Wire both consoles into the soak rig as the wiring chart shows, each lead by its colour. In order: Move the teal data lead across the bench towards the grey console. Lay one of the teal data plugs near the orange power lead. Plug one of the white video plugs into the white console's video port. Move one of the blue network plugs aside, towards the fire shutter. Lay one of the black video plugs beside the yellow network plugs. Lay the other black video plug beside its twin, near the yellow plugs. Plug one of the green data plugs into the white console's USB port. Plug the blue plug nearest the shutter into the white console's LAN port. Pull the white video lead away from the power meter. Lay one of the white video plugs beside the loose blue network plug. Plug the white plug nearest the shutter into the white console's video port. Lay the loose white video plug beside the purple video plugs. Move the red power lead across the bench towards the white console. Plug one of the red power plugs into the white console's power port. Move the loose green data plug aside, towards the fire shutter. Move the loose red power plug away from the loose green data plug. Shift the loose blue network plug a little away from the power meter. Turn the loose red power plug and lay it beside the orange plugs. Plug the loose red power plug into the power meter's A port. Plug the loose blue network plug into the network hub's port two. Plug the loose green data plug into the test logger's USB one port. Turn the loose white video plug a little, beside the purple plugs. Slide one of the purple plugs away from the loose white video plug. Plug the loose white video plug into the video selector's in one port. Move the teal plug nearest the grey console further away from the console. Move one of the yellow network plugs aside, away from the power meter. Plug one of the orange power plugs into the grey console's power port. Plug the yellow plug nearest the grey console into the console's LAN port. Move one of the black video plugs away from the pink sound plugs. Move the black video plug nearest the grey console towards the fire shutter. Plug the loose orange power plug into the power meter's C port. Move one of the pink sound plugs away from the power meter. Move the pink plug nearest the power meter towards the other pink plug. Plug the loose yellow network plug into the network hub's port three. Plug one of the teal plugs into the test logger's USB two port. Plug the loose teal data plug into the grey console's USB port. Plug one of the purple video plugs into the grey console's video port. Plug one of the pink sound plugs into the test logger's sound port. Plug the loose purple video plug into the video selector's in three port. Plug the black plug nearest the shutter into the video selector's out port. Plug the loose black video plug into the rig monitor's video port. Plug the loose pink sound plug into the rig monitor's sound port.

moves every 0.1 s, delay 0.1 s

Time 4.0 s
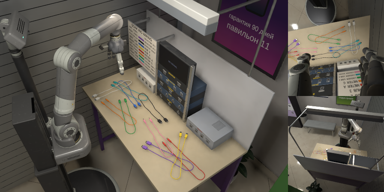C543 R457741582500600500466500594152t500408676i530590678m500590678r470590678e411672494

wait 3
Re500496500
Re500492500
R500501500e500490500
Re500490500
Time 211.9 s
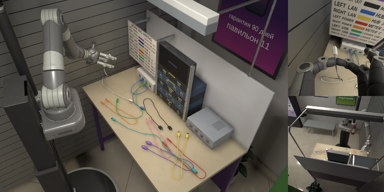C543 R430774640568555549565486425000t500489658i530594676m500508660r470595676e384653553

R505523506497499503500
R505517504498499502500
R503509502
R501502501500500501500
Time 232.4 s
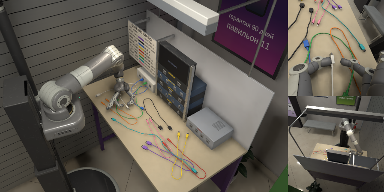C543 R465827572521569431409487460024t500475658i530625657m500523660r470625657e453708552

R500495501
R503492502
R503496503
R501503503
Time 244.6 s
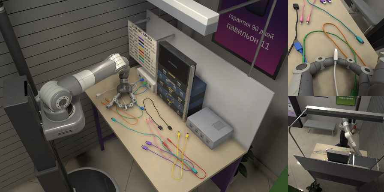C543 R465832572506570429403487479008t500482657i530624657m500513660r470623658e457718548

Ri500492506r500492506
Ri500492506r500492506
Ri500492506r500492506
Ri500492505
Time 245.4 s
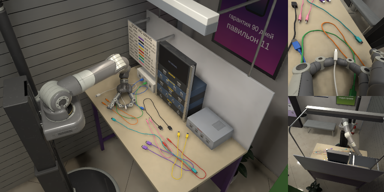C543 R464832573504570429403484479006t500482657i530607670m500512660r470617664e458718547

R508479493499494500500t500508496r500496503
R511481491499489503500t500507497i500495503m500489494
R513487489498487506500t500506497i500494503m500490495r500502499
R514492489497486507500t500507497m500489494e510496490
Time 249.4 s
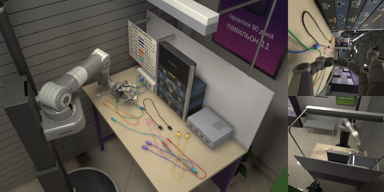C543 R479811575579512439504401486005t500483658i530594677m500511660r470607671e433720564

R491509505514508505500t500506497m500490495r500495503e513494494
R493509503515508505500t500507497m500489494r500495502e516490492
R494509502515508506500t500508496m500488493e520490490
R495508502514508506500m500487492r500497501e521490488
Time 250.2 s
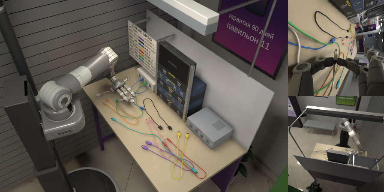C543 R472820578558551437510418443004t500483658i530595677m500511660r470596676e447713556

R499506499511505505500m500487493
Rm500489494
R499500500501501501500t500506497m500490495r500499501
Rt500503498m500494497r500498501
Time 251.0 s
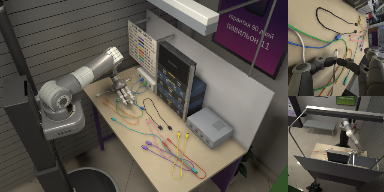C543 R471823578549564442510429430005t500483658i530594677m500511660r470594677e454709551

Rt500499500m500501500
Rt500498500m500502500
Rt500496499m500503499
Rt500492500i500514493m500510500r500514492
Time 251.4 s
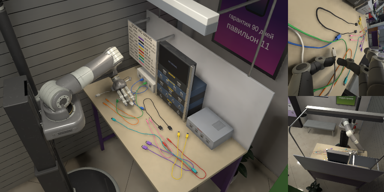C543 R471823578549564442510429430007t500482658i530594677m500512661r470594677e454709551

Rt500494500i500520489r500521488
Ri500519488m500507500r500522486
Rt500499500i500515489r500516489
Ri500512491r500511492
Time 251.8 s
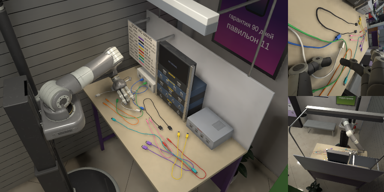C543 R471823579549564442510429430023t500475658i530612667m500522661r470613666e454709551

R500500500501500499500i500509493r500506495
R499498499506502497500r500503497
R499496499512504494500r500503497
R500497499514504493500i500502498r500504496
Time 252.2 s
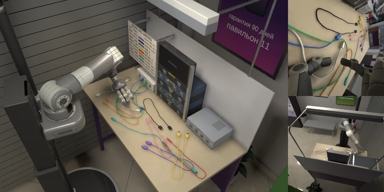C543 R471823579550565444508431428024t500475658i530623658m500523660r470622660e454708550

R500499499514504493500
R500500500514504493500
R500501500513504493500r500505496e503489495
R500501500513503492500
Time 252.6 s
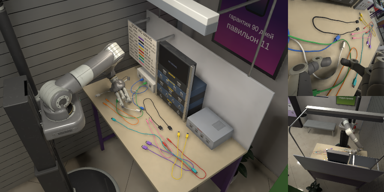C543 R471823579555571455496449414024t500475658i530623659m500523660r470621660e456700548

R500502499513503492500r500503497
R499502500514503492500
R499504500514502492500r500499500e498496501
R499505499513501492500
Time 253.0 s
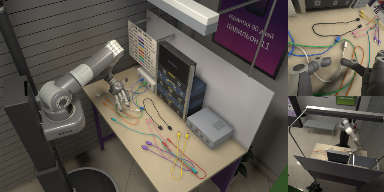C543 R471824579562572467486469406024t500475658i530623659m500523660r470625656e456696548

R499506499512501493500
R499503500507501496500r500501500
Rr500500501
R500500500500500500500r500500501
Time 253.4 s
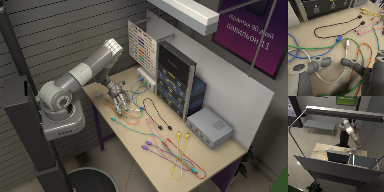C543 R471826579568570477482486403024t500475658i530623659m500523660r470625656e454695549

hold
R501500497
R506498485500503500500r500501499
R511497473500507499500e510494490
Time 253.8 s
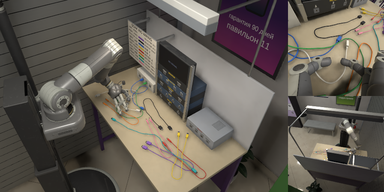C543 R471826579568570477482486403024t500475658i530623659m500523660r470623658e454695549

R514497469500509499500
R514498470500510500500
R516498471500510500500
R517499473500508500500e513498486
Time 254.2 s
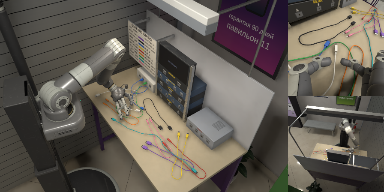C543 R476825566565569469470487406024t500475658i530623659m500523660r470623658e459692544

R523503480499505500500
R525506488
R515507495
R504506499
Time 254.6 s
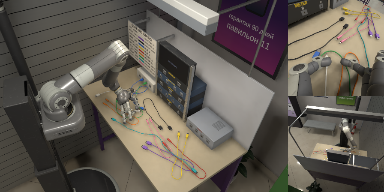C543 R486826557563569464462486409024t500475658i530623659m500523660r470623658e464692538

hold
R499503499
R498502497
R497502495t500499502
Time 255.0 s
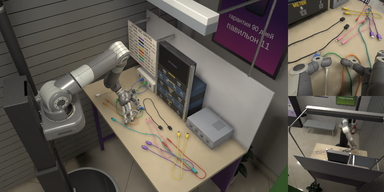C543 R487827557563569464462487408023t500476657i530623659m500523660r470623658e464693538

R497502493
R497502493
R498502493t500499502
R499502493t500499501
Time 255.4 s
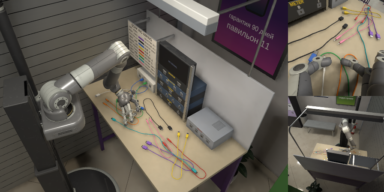C543 R486827554563569464462487408024t500475658i530623659m500523660r470623658e465692537

R499503493
R499505494
R499507496e503508499
R499509497
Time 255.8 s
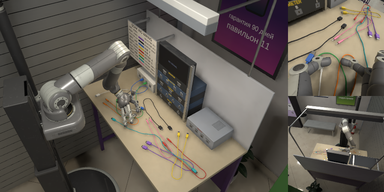C543 R486827552563569465462488408025t500475658i530623659m500523660r470623658e465692537

R499509497
Rt500500501
hold
hold
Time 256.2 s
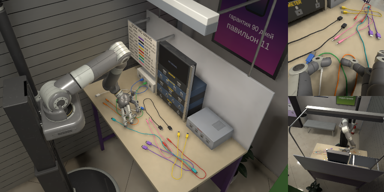C543 R486827553564569466462489408024t500475657i530623659m500523660r470623658e466692536

R498503497t500499502
R498499499
R497498508
R495497517
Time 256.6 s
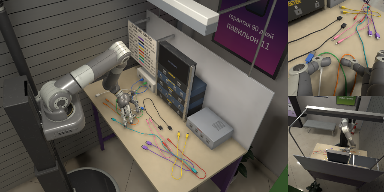C543 R485827553563569465462488408025t500474658i530623659m500523660r470623658e466692536

R495496521
R495497520t500501500e495502506
R497498511t500501499
R500499503
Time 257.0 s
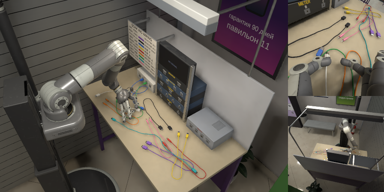C543 R483826561563569464462486409025t500475659i530623659m500523660r470623658e462693540

hold
hold
hold
R497488502500498500500
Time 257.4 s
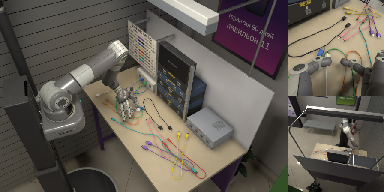C543 R483825561563569464462486408024t500475658i530623659m500523660r470623658e462693540

R493477504500496500500
R491479504501491500500
R490487504500486500500e500486495
R491492504500483500500
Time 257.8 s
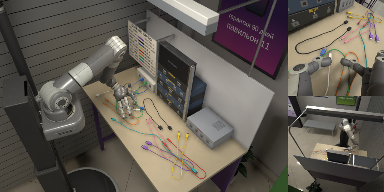C543 R480818563566569471472487405024t500475658i530623659m500523660r470623658e461686539

R492495504500482500500
R491496504500481500500
R491496504500481500500
R490497504500482500500e503496494
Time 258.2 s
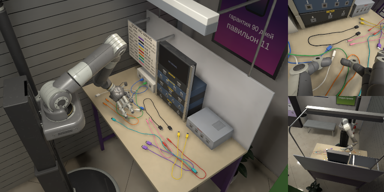C543 R476815566572569491500486401024t500475658i530623659m500523660r470623658e461682538

R490497505500482500500e504498494
R489498506500482500500e503498495
R488499506501482500500e502498496
R487500506501482500500e504499495
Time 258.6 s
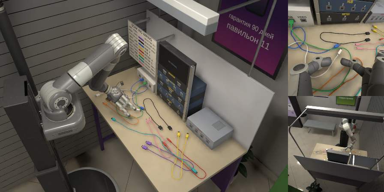C543 R472814569571569511527486405024t500475658i530623659m500523660r470623658e462680535

R488499507500482500500e505500494
R488500507500481500500
R488500507501481500500
R488500507501482500500
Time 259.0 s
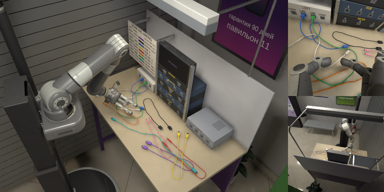C543 R466814572566569531553486417024t500475658i530623659m500523660r470623658e464680533

R489500506500482500500
R489499506500482501500
R489499506500482501500
R490500506500481500500
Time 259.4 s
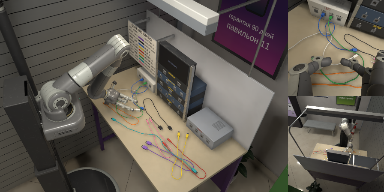C543 R461814576555569547574486434024t500475658i530623659m500523660r470623658e466679530

R491500507501481500500
R491500506501482501500
R491499506500482501500
R491499506500481500500
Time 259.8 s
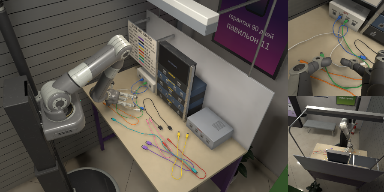C543 R456814579539569561590486458024t500475658i530623659m500523660r470623658e467677526

R491500506500481500500
R492500506500482501500
R493500506500482501500
R493499506500481501500
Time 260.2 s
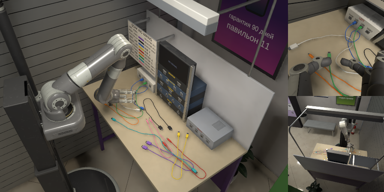C543 R451814582521569570598486484024t500475658i530623659m500523660r470623658e468674522

R493499506500481500500
R493500506500482500500
R494500507500482501500
R494499507500482501500e502497494
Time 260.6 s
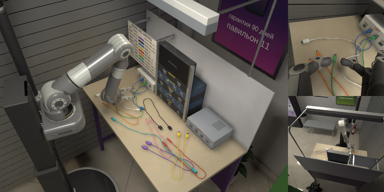C543 R447814585500569573598486513024t500475658i530623659m500523660r470623658e469671519

R493499507500481500500
R492500507500481500500
R492500507500482501500
R493499508500482501500
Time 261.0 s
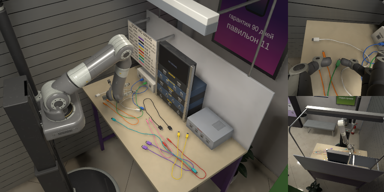C543 R443814588480569570591486540024t500475658i530623659m500523660r470623658e470671517

R492499509500482500500e499502503
R491499509499482500500
R490499509499481500500
R490500509500481500500
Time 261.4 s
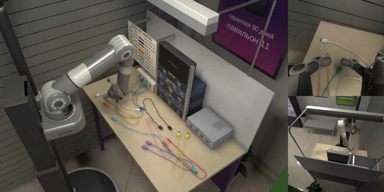C543 R439813591462569561576486563024t500475658i530623659m500523660r470623658e470672517

R489500509500482500500
R489500509500482500500
R489499509500481500500
R489500509499481500500
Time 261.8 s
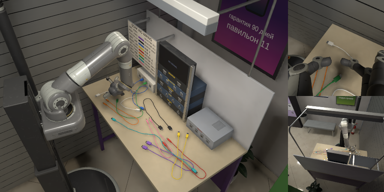C543 R434813595446569548555486582024t500475658i530623659m500523660r470623658e465673526

R488500510499482500500
R487499511500482500500
R487499511500482500500
R488500510500482500500
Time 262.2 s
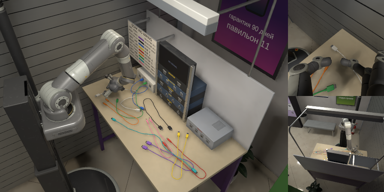C543 R428813599435569531530486595024t500475658i530623659m500523660r470623658e458676537

R488500510500482500500
R488501510500482500500
R488502510500482500500
R489502509500482500500
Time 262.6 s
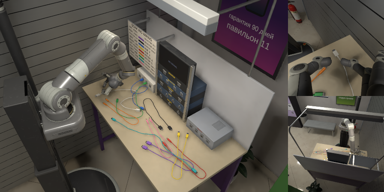C543 R423813603429569511502486599024t500475658i530623659m500523660r470623658e451681546

R490503509500482500500
R491504508500482500500
R490506508500482500500
R488511509500484500500
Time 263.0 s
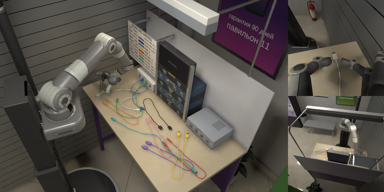C543 R419815606428569491474486596024t500475658i530623659m500523660r470623658e445689554

R486517509500487500500e489530513
R490522507500492500500
R495522504
R497514502
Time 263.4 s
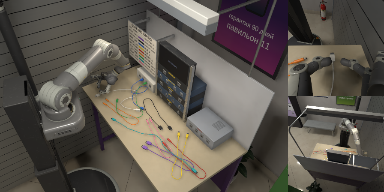C543 R414823609431569478458486590024t500475658i530623659m500523660r470623658e440702560

hold
hold
hold
hold
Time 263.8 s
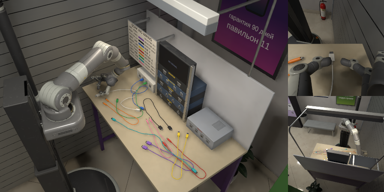C543 R413825610431569479459486590024t500475658i530623659m500523660r470623658e439706560

R501506495500500499500
R501512491
R501513493
R502511498
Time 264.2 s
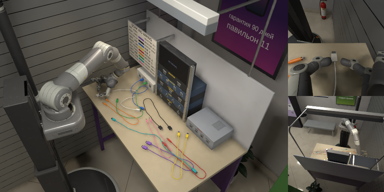C543 R414829607431570479459487590024t500475658i530623659m500523660r470623658e439706560

R501508501
R499506500
hold
hold
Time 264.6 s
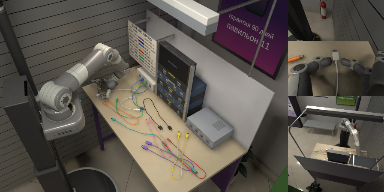C543 R414832607431570479459487590024t500476657i530623659m500523660r470623658e439709561

Rt500503501i500502498m500495500
hold
R500501501t500504501m500495500
Rt500503501m500495500
Rt500503501m500495500
